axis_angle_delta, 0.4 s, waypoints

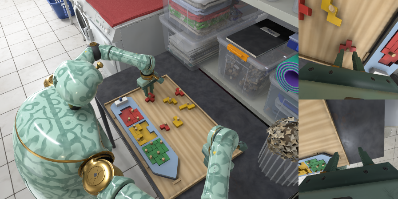R 489 -356 166, -1 0 -100, -7 -100 0, 60. L 543 209 64, -1 -1 -100, -98 -18 1, 26. Base. Camera 131 -606 1014, 30 60 -74, 85 -52 -7

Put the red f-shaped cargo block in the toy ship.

right position: 0.0 0.0 0.0
left position: 0.2 0.0 -1.9; rotation: 0.18 -0.32 0.93 0.6
base: 0.0 0.0 0.0
